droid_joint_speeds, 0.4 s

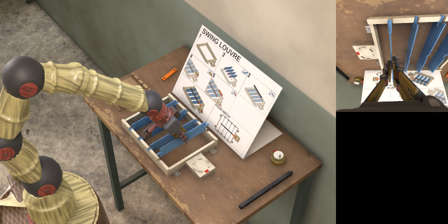R joints 5 -18 37 114 14 23 -25, 525 -17 83, 43 5 -90, -14 99 -1, 2. Torso joints 60. Base. Camera -43 -1093 1551, 29 61 -74, 88 -47 -4

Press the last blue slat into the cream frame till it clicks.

[0.00, 0.04, 0.10, 0.00, 0.09, -0.13, -0.09, 1.00, 0.000, 0.000, 0.000, 0.000]
